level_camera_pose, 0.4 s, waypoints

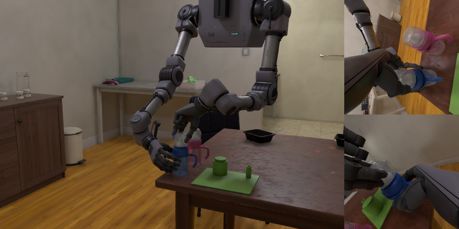R 29 413 1214, 91 34 -24, -25 1 -97, 52, tips 15 14 124, 24 81 126, 5 82 125, -14 81 122, -34 75 109. L 38 332 1219, -39 87 -30, 50 -7 -86, 47, tips 16 -14 125, 23 -76 125, 5 -76 126, -12 -43 56, -28 -40 51. Base. Camera 475, 0 19 98, 100 0 0
R507603553591534476475501403052t500500500i500500500m500500500r500500500l500500500 L509583555461587470550493414047t500500500i500500500m500500500r500500500l500500500 B500500500

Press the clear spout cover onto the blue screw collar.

R507603553591534476475500403038t503529494i501485498m500491498r497497500 L509585554466592478551498414032t503456485i498522495m500524492
